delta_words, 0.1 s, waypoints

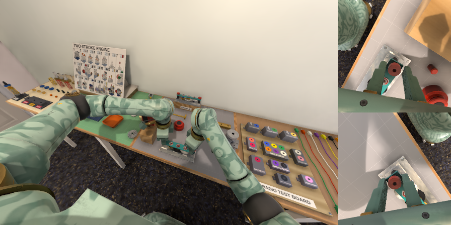R 116 499 255, -2 100 -1, -71 -2 -71, 28. L -26 496 306, 0 100 0, 1 0 100, 31. Base. Head 20 45. Camera 561, 0 71 71, 100 0 0

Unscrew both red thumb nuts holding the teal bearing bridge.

R up 1 ccw 5 close 26 L right 0 ccw 5 close 26 B500499500 E499500
